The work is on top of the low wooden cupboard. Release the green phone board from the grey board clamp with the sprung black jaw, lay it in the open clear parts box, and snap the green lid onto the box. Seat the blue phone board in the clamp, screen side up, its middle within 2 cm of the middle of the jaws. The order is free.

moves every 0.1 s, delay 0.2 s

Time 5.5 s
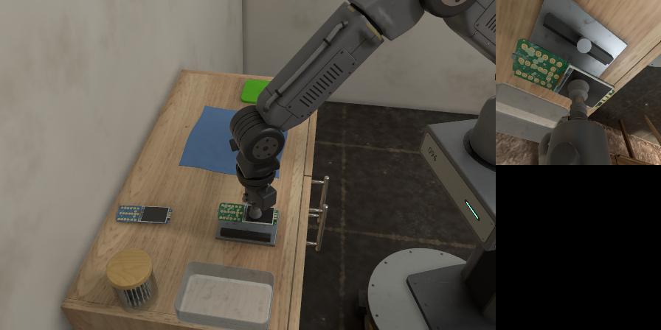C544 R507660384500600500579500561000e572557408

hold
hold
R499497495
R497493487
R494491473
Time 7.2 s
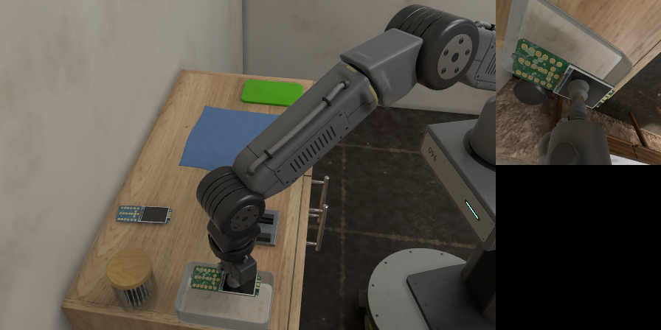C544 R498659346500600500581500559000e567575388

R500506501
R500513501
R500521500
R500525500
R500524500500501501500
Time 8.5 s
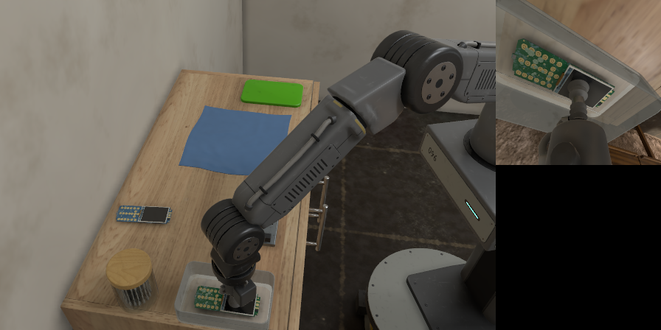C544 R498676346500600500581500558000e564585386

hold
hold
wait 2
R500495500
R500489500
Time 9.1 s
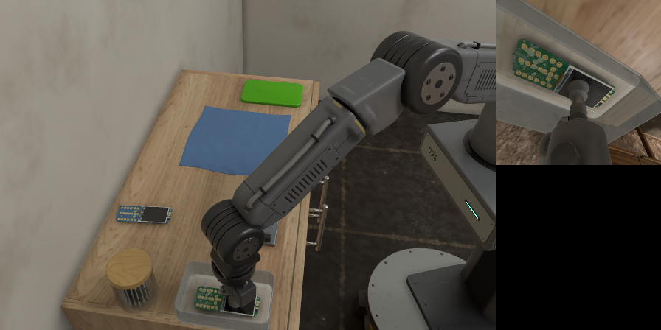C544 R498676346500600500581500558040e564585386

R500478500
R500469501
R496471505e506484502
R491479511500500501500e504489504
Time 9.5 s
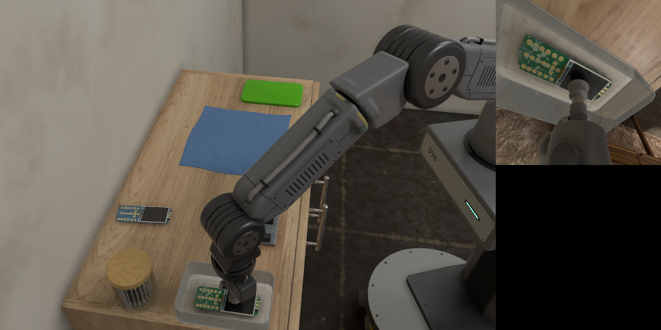C544 R498669346500600500581500558040e565579388

R481487522499501503500
R473491534499502505500
R468495540499502505500
R467498541499502506500
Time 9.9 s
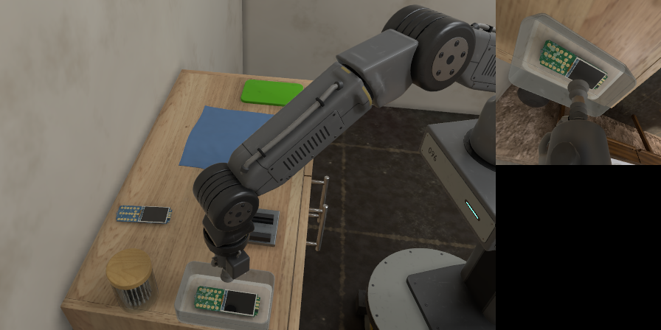C544 R492660354496600499582504557040e565576392

R466500542499502506500
R466500542499502506500
R467502541499502506500
R467503541499502506500
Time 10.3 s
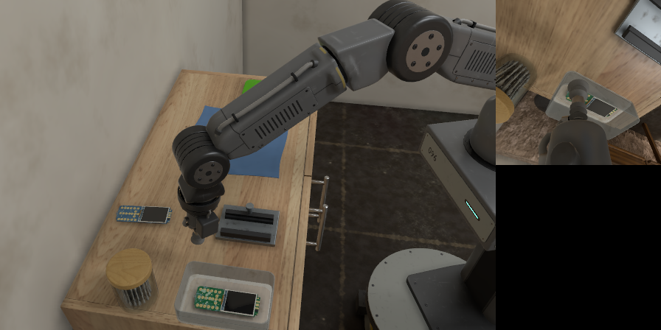C544 R477659372488599498583511555040e560581401

R468505540499502506500
R470507537499502505500
R478507527500501504500
R486506517500501503500
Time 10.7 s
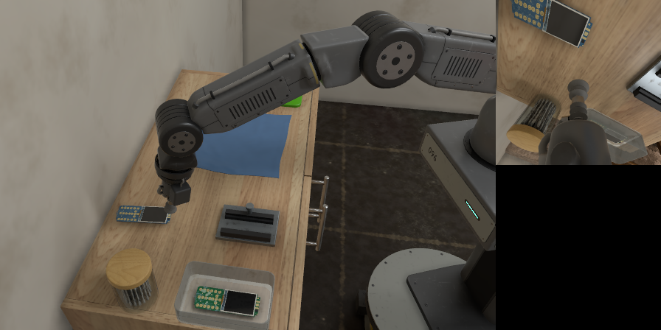C544 R461661392479598497583520552040e555592409

R493503508
hold
hold
hold
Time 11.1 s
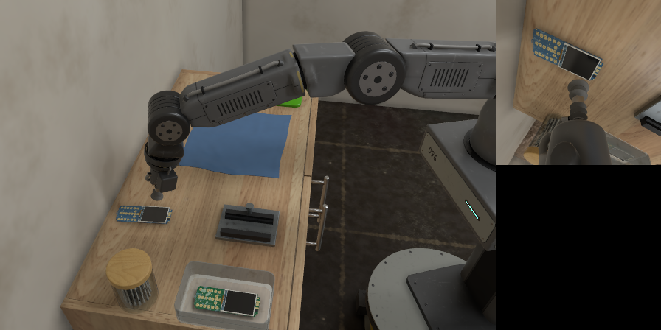C544 R457663397476597497583522551040e554598411

R500506499
R500514499500500501500
R500521499
R500524499500500502500
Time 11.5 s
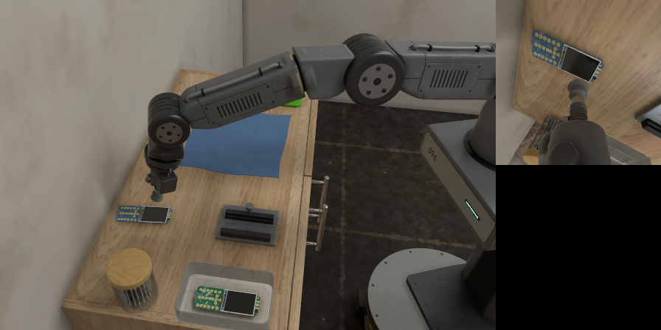C544 R458667396475597497583523551040e554599411

R500521499
R500515500
R500510500
R500506499
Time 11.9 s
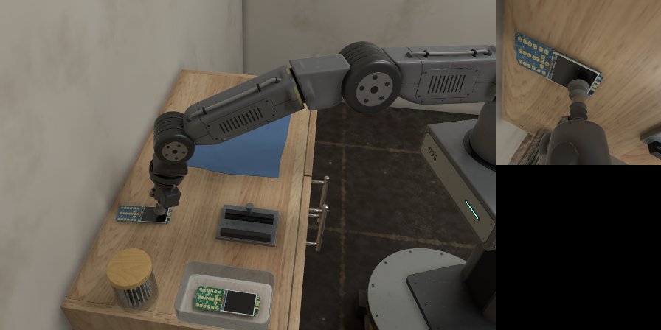C544 R458675396474597497583524551040e554603411

R503503500500500499500
R506501501500500497500
R510501502501500495500
R514502502501500493500
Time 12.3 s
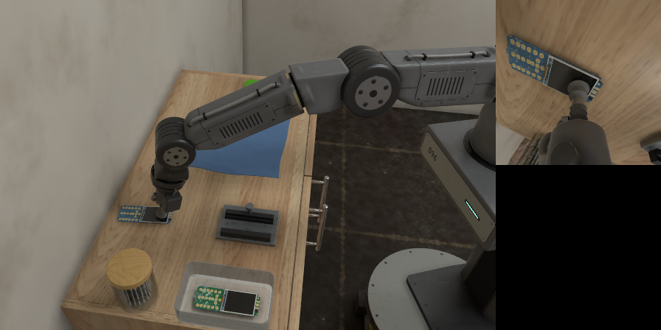C544 R459676396476597497583522551040e554604411

R512501501501500493500
R508501501501500494460
R503502500
R500502500
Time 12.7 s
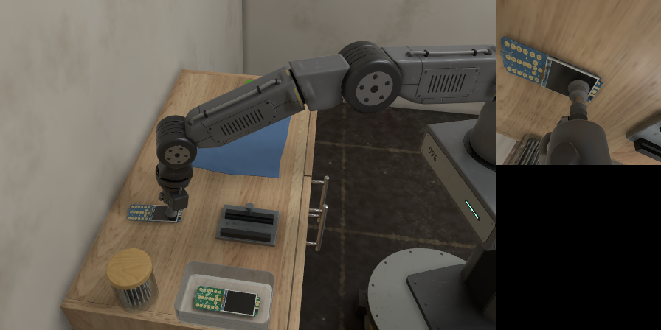C544 R464677397485599498585513551040e554603411

hold
hold
hold
R500497500
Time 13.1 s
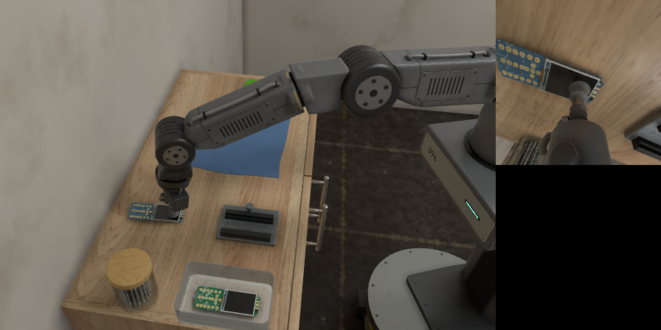C544 R464677397486599499585513551000e554604410

R500491500
R500482500
R500476500
R500477500
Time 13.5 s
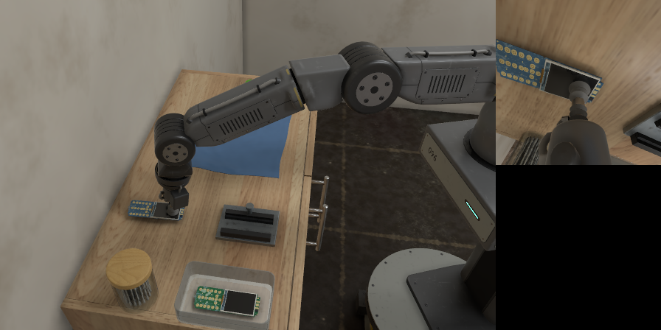C544 R464673397486599499585513551000e554600411

R500482500
R500490500
hold
hold
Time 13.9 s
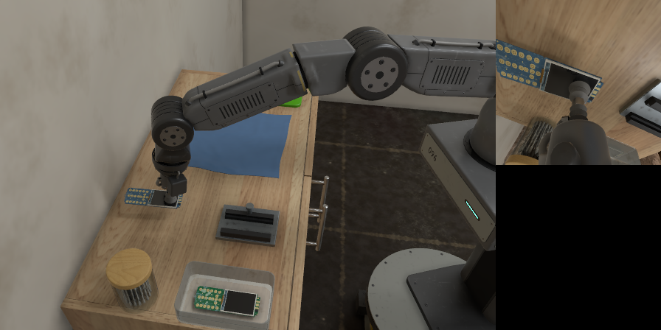C544 R464665397486599499585513551000e555595411

R504495499499500500500
R512489497497501500500
R525484493495502500500
R537483490494502499500
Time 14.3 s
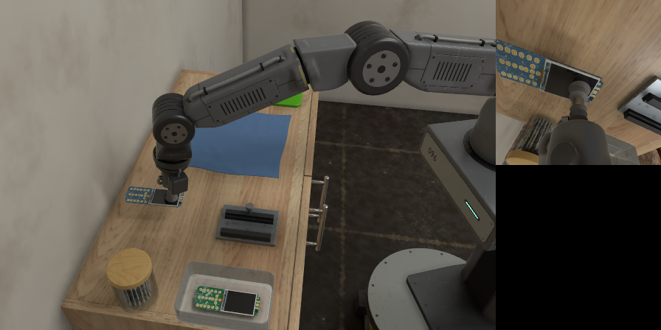C544 R466663396486599497585514550000e556589412

R546485488494502498500
R549490487493502498500
R550495487493502498500
R550499487493502498500
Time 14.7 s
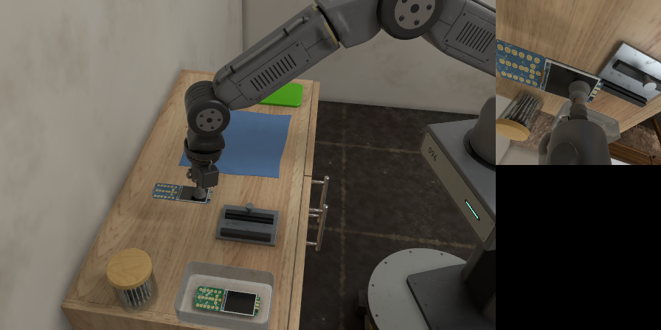C544 R485657391487598488587517546000e565565416

R549503486493502498500
R544506488493502498500
R532507491495502499500
R519507495497501499500
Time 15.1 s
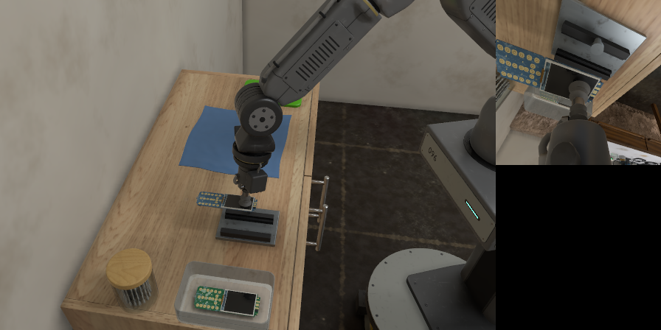C544 R506658385488597478589520541000e574553419

R508504498
hold
R500500500
hold
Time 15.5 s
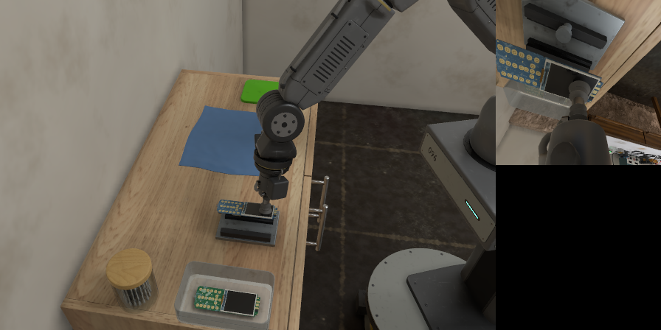C544 R511660384489596475589520540000e576552420

R500501500
R500504500
R501509500
R501513500
R500516501
R500516501
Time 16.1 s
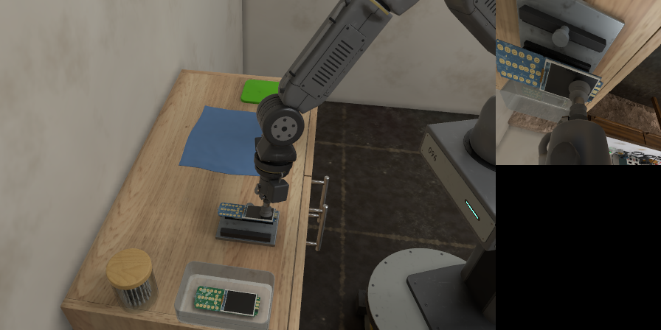C544 R512663384489596475589520540000e574554420

R500514501e494507497
R500511501e496505497
R500508501
R500507502
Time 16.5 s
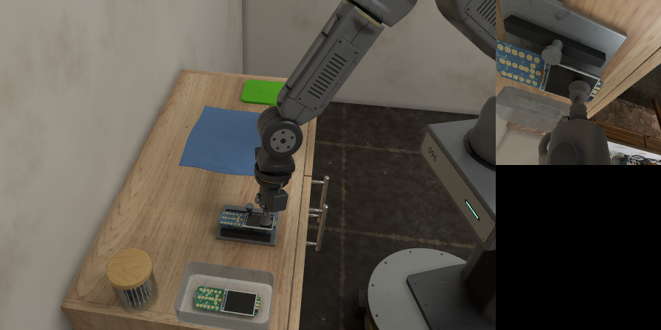C544 R512670385489596475589520540000e571557420

R500506502
R501503503
R501503504
R501503504
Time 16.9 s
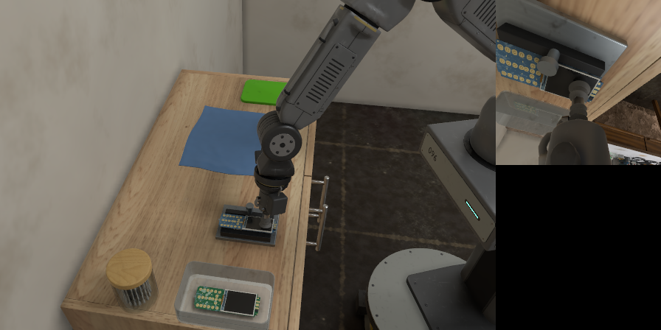C544 R512671385489596476589520540000e570558420

R501503504501500500500
R501503503503500499500
R501504502505500499500
R501504502507500499500
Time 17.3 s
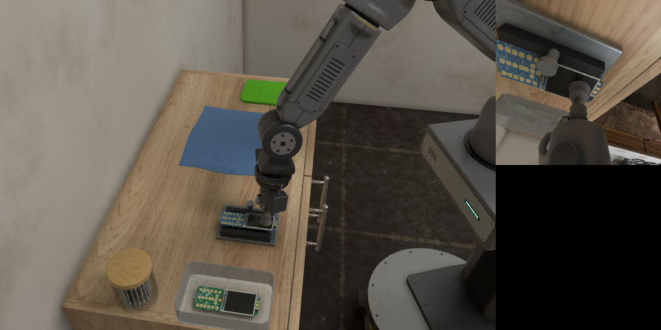C544 R512672387490597479590518541000e570558419

R500504501508500499500
R500504500508500499500
R500503499508500499500
R500503499508500499500
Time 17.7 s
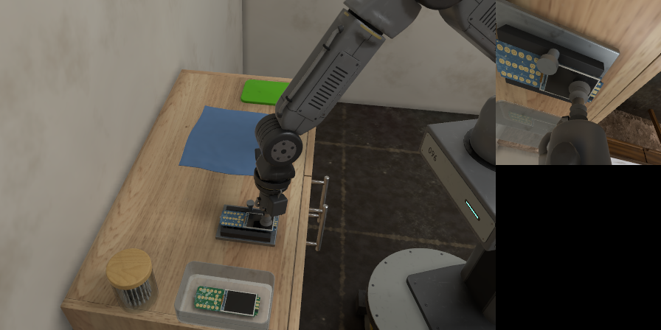C544 R512672387491599489590513542000e571558411

R500503499507500499500
R500502499504500499500
hold
hold
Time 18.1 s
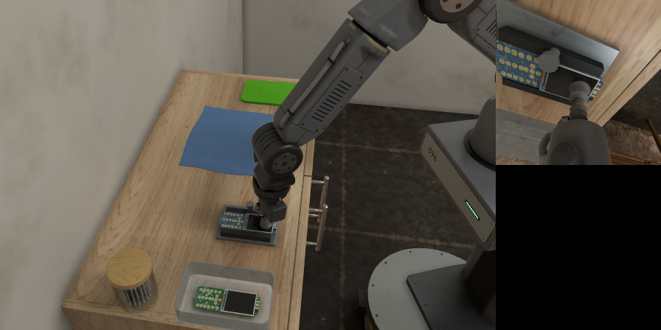C544 R512673386493600498590507543000e571559405

R500501500500500500530
hold
hold
hold
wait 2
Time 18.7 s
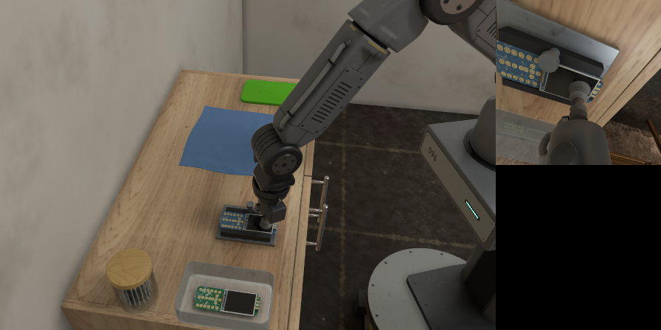C544 R512673386493600499590507543000e571559405

hold
hold
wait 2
R500498500
R500494500
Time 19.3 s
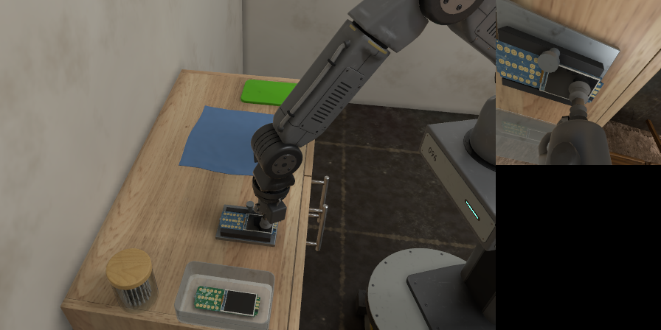C544 R512673386493600499590507543040e571559405

R500487501
R500479501501501501500
R501476508502502505500
R502480521504504510500
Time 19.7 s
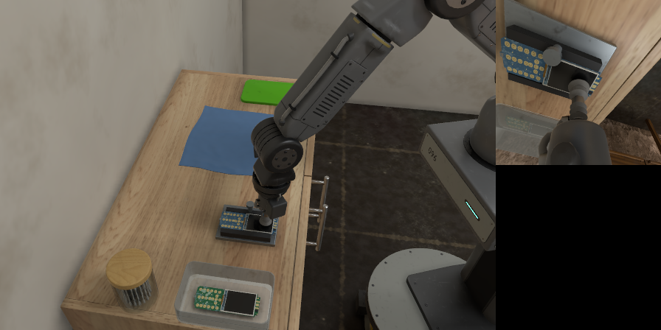C544 R512667387492600499590508543040e574555405

R502486531505506514500
R502491536507507515500
R502494538508507515500
R502495538508506515500
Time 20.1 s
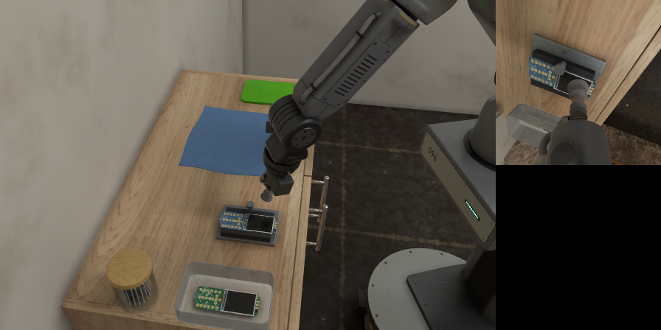C544 R513660399474596508591522536040e583547403

R502496538509506514500
R502497538510507513500
R502498538511507513500
R502497538511507513500
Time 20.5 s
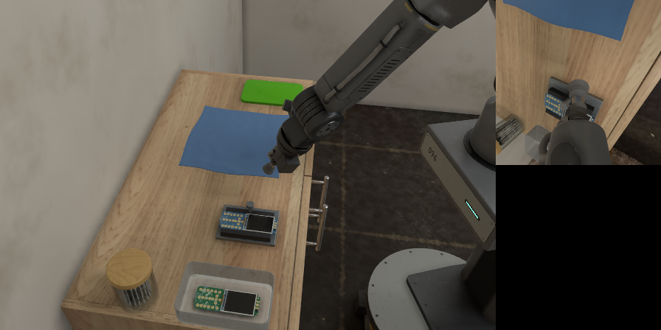C544 R514659416456587523588537531040e588547391

R502497537512508513500
R502499537513508512500
R502499538513507511500e495544461
R502499541512508509500
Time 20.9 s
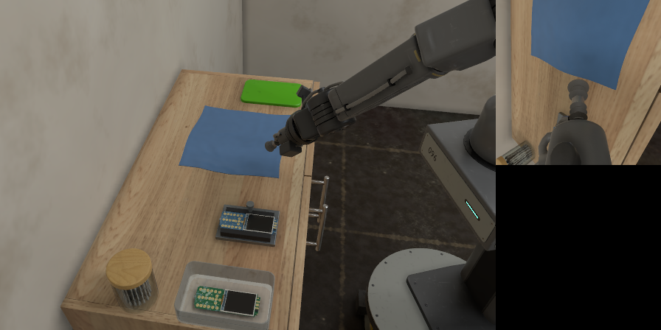C544 R515658433444571543583548529040e589561371

R502500542507508503500
R503501542499508495500
R503501542492508490500
R503501540489508488500
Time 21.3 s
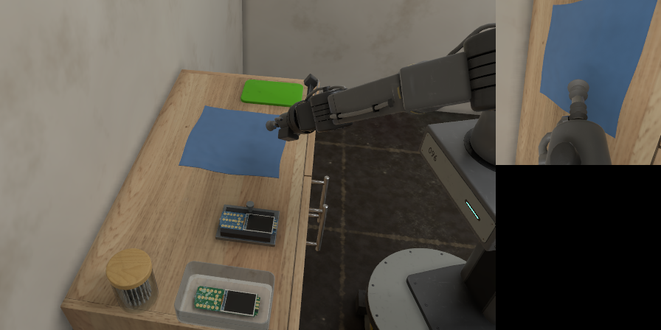C544 R516657451448565555584548523040e582568371

R503501538488507488500
R502501539488506489500
R502500539487506489500
R502500539486506490500
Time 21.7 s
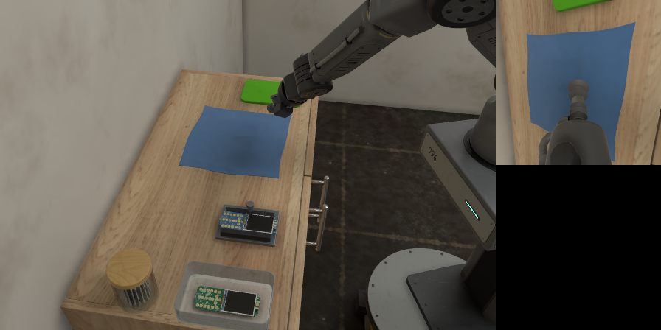C544 R517658469467582547594535506040e576553406

R503500540486506491500
R503502540485506491500
R503504539484507492500
R503504539484507493500e504519548
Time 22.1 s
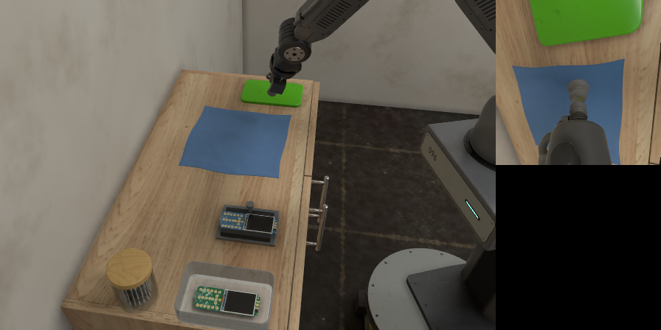C544 R518659486484594531598520491040e580551439

R503505537484506493500
R503507535485505493500
R503507530487505495500
R502506521491504497500
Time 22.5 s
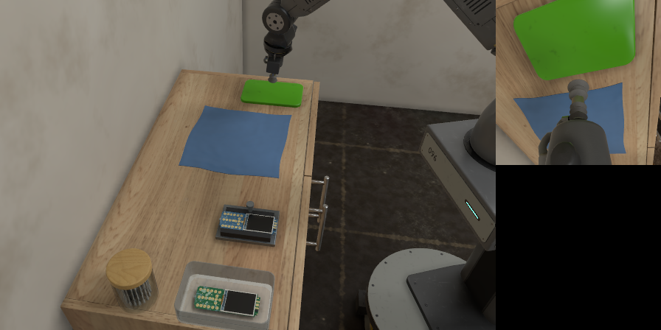C544 R519661503496600509598505479040e581561459

R501504512495502498500
hold
hold
hold
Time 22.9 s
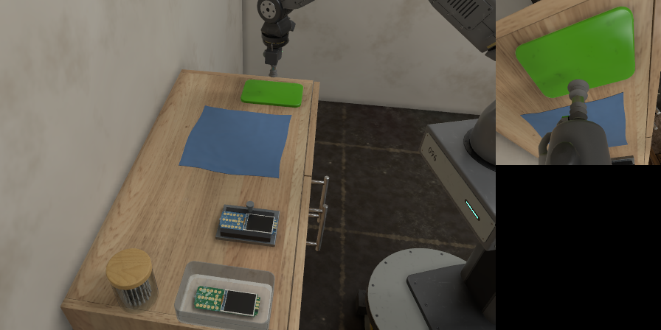C544 R520663509500600499597500475040e580567466

R500505500500500500460
R500510500
R499516500
R499521500
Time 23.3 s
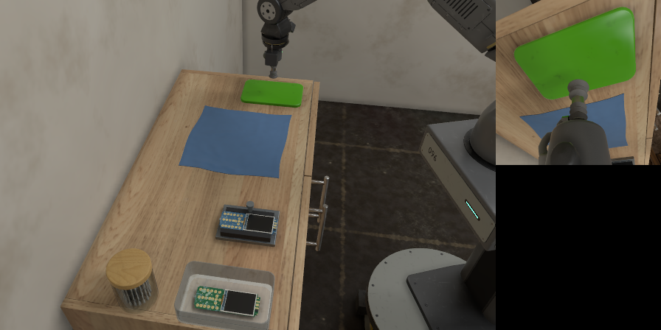C544 R520665509500600500597500475040e580569466

R500521500
R500518500
R500513500
R500510500
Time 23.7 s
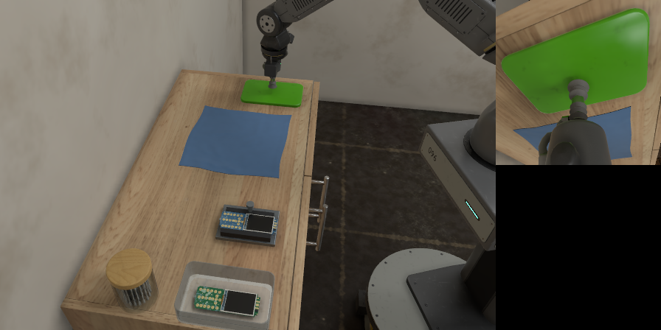C544 R520674509500600499597500475000e578574467

R500506500
R500504500
hold
hold
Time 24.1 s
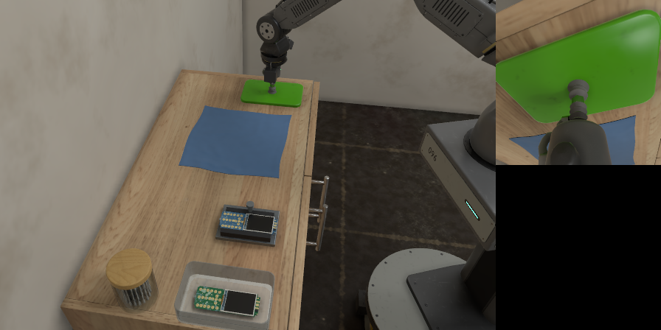C544 R520676509500600500597500475000e577575468

R500498500
R500492500
R501482500
R501476500
R500477500
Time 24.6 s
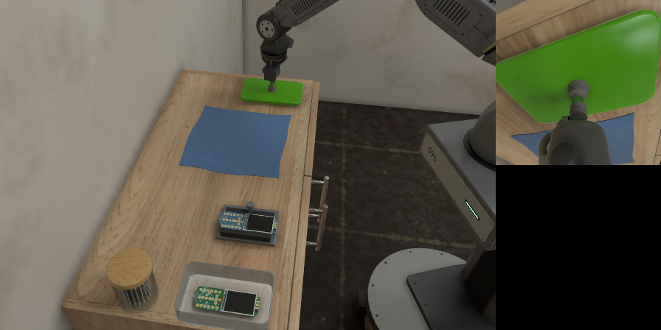C544 R520672509500600500597500475000e578573467

R499482500
R500491500
R500497500
R500500500
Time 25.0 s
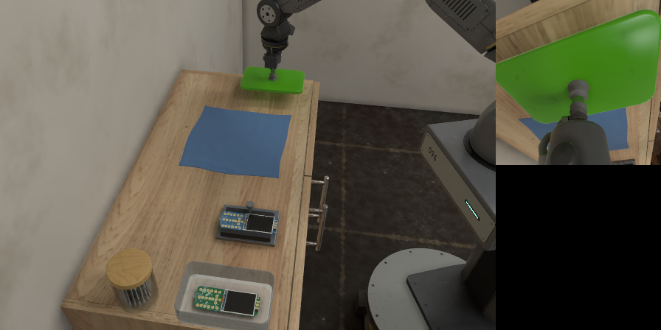C544 R520665509500600500597500475000e580569466

hold
R500499499501500500500
R499495493503500501500
R498489485506500503500
R496482473511500505500
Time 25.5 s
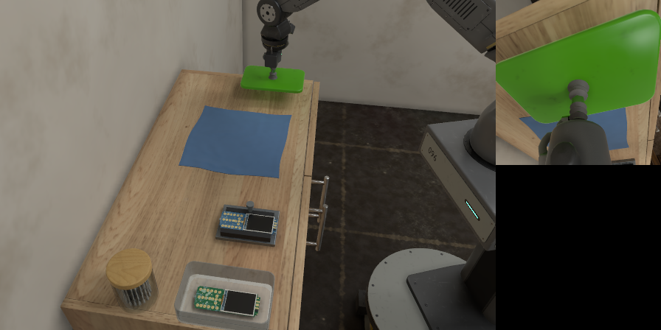C544 R519664507499600502597501475000e580567464

R494478462514500507500
R492478455515500508500
R492481452515500509500
R492485449514500511500
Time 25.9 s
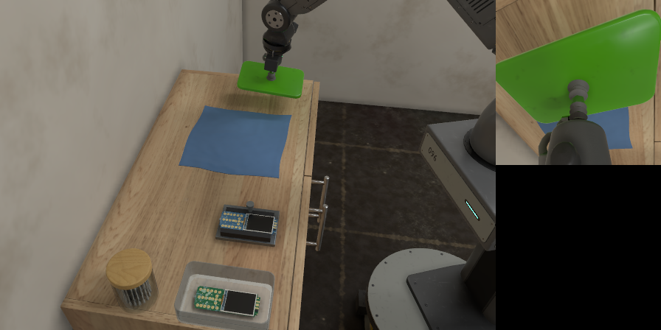C544 R517655492489597521596516477000e582553448

R492487449513499513500
R492490452512499513500
R493492455511499512500
R493493455509499513500
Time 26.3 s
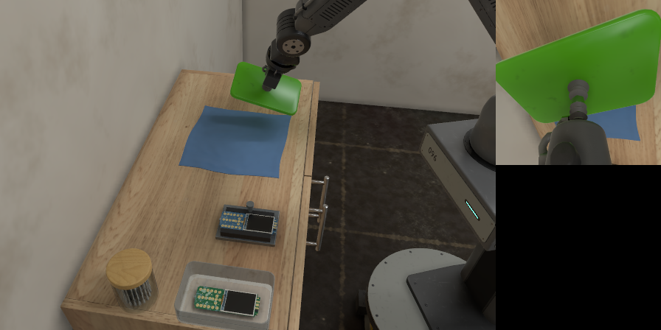C544 R514649470471587539591538483000e583545421

R492494454508498514500
R492495453508498515500
R492496453507498517500
R491495451505496517500
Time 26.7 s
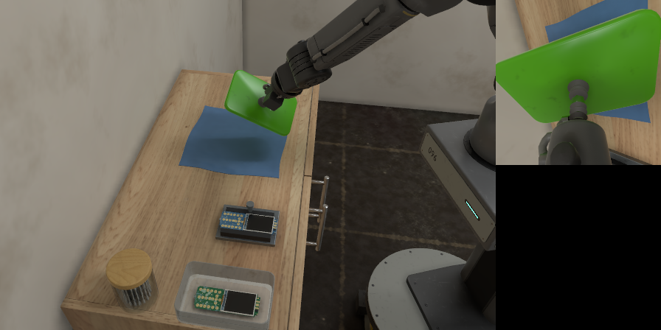C544 R511647450453574548581557491000e585551388

R491495448502495516500
R492497448498496511500
R491499447492496503500
R491501449487496496500
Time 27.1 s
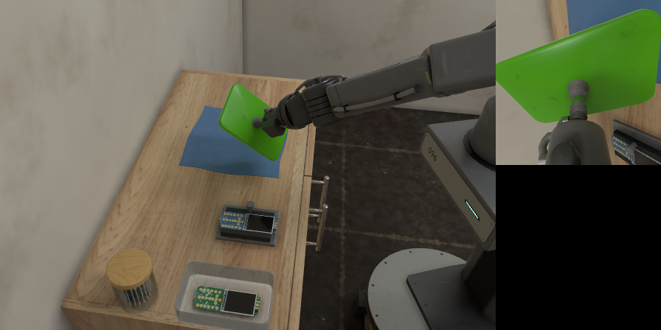C544 R507645428435560547567574497000e596564362

R492502451485496491500
R492502450486497489500
R492501449486497488500
R492502449487497486500
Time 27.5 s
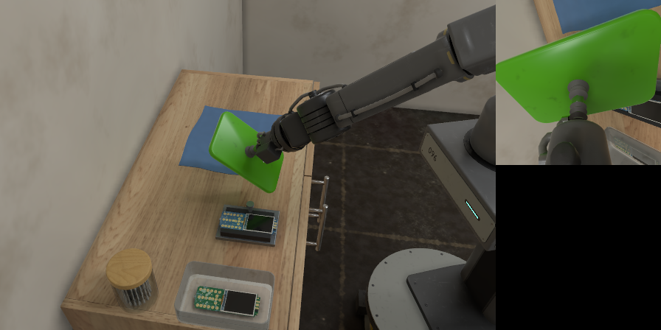C544 R503646405440574530574565486000e596551374

R491502449488498485500
R491504448489498484500
R492507447490498484500
R492509448491499483500
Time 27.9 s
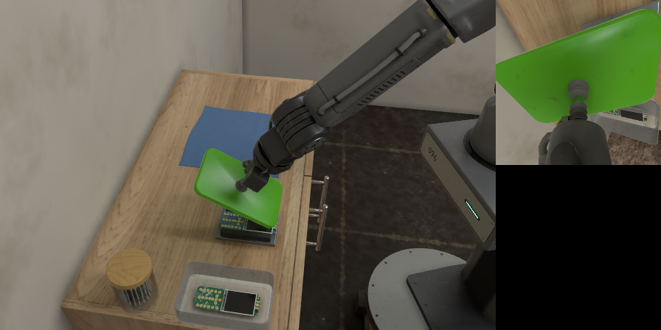C544 R500647382458590514587544478000e588549388

R492511449492500482500
R491513450494500482500
R492516453495500483500
R494516462497500486500
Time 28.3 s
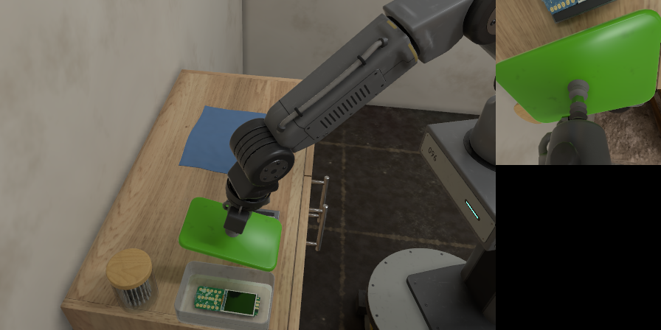C544 R496651359483599504595517475000e576562387

R496513474498500490500
R498508484498500494500
R498504494
hold
